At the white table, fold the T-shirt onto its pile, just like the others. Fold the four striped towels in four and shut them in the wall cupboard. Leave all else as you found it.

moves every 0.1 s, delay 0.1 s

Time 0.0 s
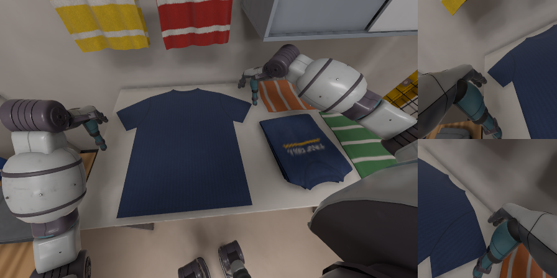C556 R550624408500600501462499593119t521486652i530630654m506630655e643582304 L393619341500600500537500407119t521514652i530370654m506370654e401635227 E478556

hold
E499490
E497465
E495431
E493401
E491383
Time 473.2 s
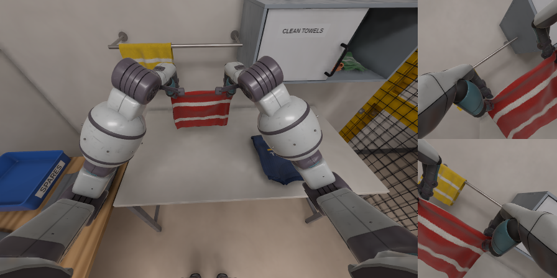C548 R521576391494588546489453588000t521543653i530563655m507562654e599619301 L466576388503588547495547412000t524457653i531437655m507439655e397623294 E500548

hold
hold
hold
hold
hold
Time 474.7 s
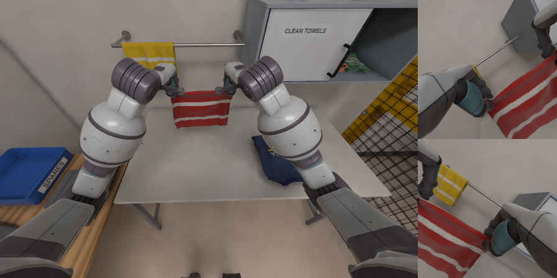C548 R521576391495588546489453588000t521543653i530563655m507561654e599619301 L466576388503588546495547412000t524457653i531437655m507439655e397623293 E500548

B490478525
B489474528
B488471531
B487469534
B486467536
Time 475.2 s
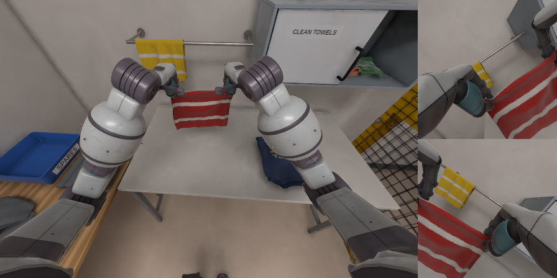C548 R521576391495588546489453588000t521543653i530563655m507561654e598619300 L466576388503588547495547412000t523457653i531437655m507439655e396623296 E500548

B485464538
B484463540
B483462542
B483461543
B484460543
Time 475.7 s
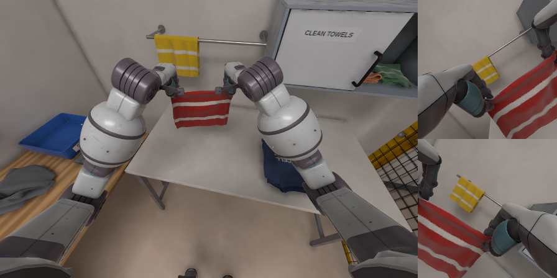C548 R521576391495588546489453588000t521543653i530563655m507561654e599619301 L466576388503588547495547412000t523457653i531437655m507439655e397623294 E500548

B484461542
B484462542
B484462541
B484463540
B485465538
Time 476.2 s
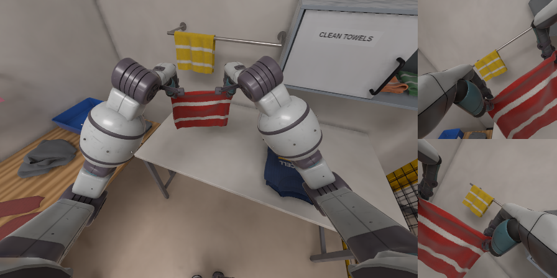C548 R521576391495588546489453588000t521543653i530563655m507561654e599619301 L466576388503588547495547412000t523457653i531437655m507439655e397623294 E500548

B486468535
B487470533
B488473530
B490476527
B491479523
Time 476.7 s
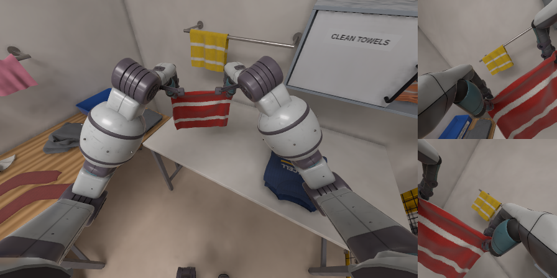C548 R521576391494588546489453588000t522543653i530563655m507561654e599619301 L466576388503588547495547412000t523457653i531437655m507438655e396623294 E500548

B492482519
B494486515
B496490511
B497494507
hold
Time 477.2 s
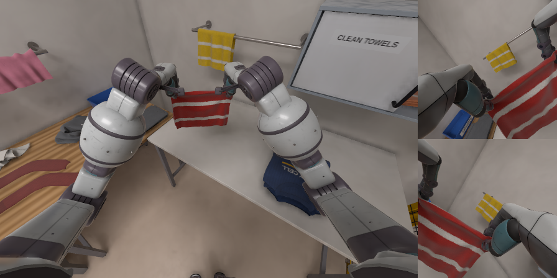C548 R521576391494588546489453588000t522543653i530563655m507561654e599619301 L466576388503588547495547412000t523457653i531437655m507438655e396623294 E500548

hold
hold
hold
hold
hold
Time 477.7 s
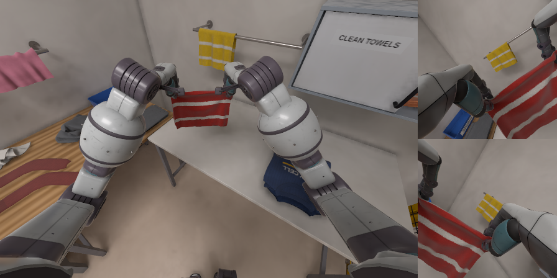C548 R521576391494588546489453588000t522543653i530563655m507561654e599619301 L466576388503588547495547412000t523457653i531437655m507438655e397623294 E500548

hold
hold
hold
R504504500 L504504500499500500500
R510509500498499500500 L510509499
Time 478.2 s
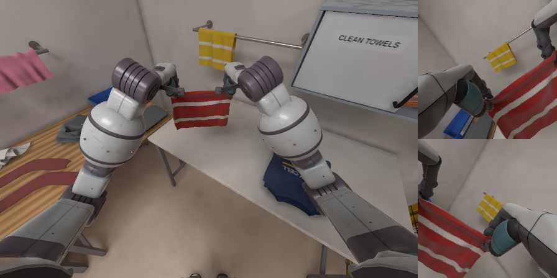C548 R521576391495588546489453588000t522543653i530563655m507561654e600619300 L466577388503589546495546411000t523457653i531437655m507438655e397623294 E500548

R518516500497499500500 L518516498497499500500
R525522499496498499500 L525521497496498500500
R529526499495498499500 L529525497496498501500
R530527500495498500500 L530526497495499501500
R529527500495498500500 L529526497495499500500
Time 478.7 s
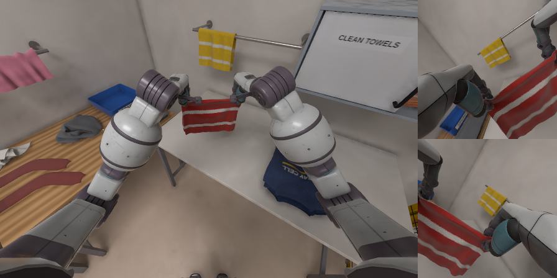C548 R535590390494592538486461591000t522543653i530562655m507561654e610622290 L480590386501592539497539408000t523457653i531437655m507438655e407628294 E500548

R529527499495498499500 L529527497495499500500
R529527499495498499500 L529527497495499501500
R529528499495498499500 L529527497495498500500e520507500
R530528500496498499500 L529528497495498500500
R530527500496498499500 L529528497495499500500
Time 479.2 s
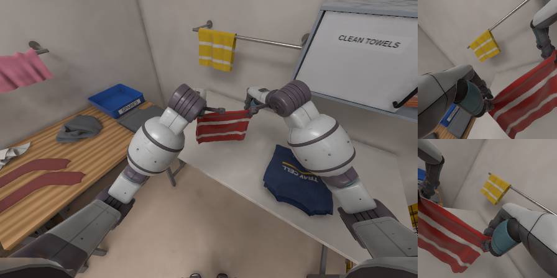C548 R549603390495595531482469593000t522543653i530562655m507561654e622622277 L495603385500595531500531405000t523457653i531437655m507439655e418632294 E500548

R530527499495498500500 L530527497495499500500
R529527499495498500500 L529526497495499500500
R528527500495498499500 L528526497496499501500e516502502
R526525500495499499500 L526524498496499501500e504495509
R520518500497499499500 L519517499497499500500e501494509
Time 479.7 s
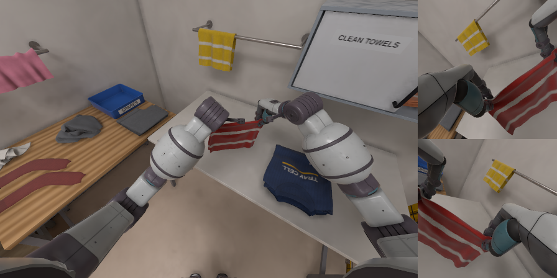C548 R564618389495597522479477595000t522543653i530562655m507561654e631619267 L510618383499597523501523403000t523457653i531438655m507439655e428634295 E500548

R512511500498499500500 L511511499
R506505499 L505505499499500500500
L501502499499500500500
L499500500
L499500500
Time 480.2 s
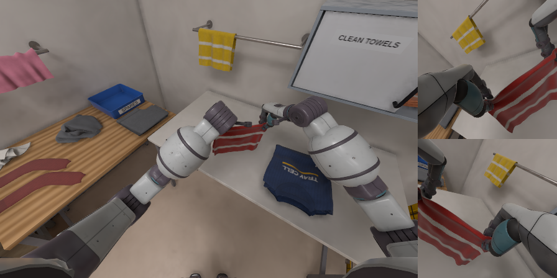C548 R568621389495598520478479595000t522543653i530562655m507561654e634618264 L514621382499598521502521402000t523457653i531438655m507439655e429634296 E500548

hold
hold
hold
hold
hold
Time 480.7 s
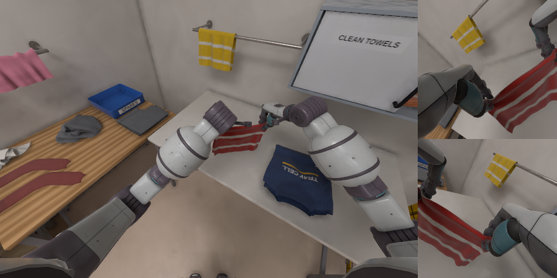C548 R568621389495598520478479595000t522543653i530562655m507561654e633618264 L513621382499598521502521402000t523457653i531438655m507439655e429634295 E500548

hold
hold
R500504501 L499504501
R500509502 L499509502
R499516505 L499516505
R499519509 L499520509
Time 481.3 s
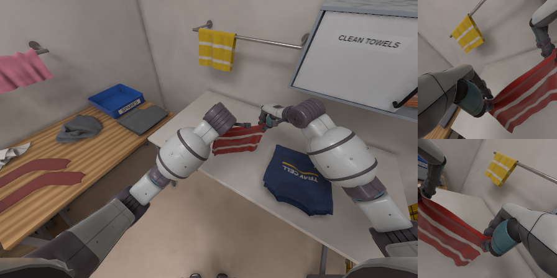C548 R568626391495598520478479595000t522543653i530562655m507561654e633620264 L513626384499598521502521402000t523457653i531438655m507439655e428635294 E500548

R499519513 L498520513
R498516517 L497515517
R497512522 L497511522
R497509525 L496510525e498494507
R497508526 L496509527e498493508
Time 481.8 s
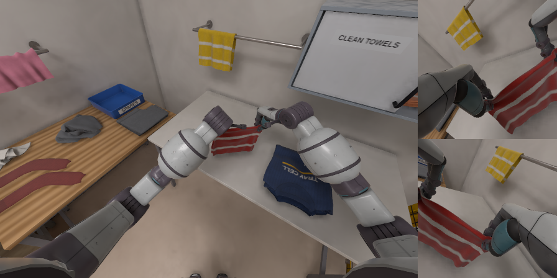C548 R566633402495598520478479595000t522543653i530562655m507561654e627622269 L512633395499598521502521402000t523457653i531438655m507439655e428634295 E500548

R497509525 L496508526e499494507
R497509524501500500500 L497508525501500499500e500496506
R497507524502500500500 L497507525
R497507523 L496507524502500500500
R498505522 L496506523
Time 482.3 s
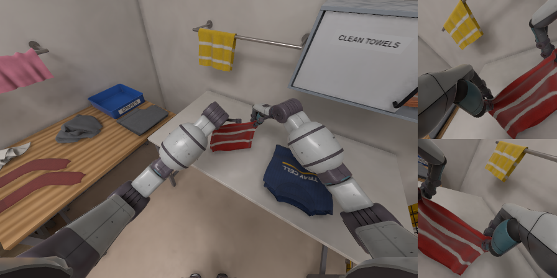C548 R565637414495598521478478595000t522543653i530562655m507561654e620623278 L510637406499598521502521402000t523457653i531438655m507439655e429631299 E500548

R498504517 L497504517
R499503511501500500500 L499502511
L500501505
hold
hold
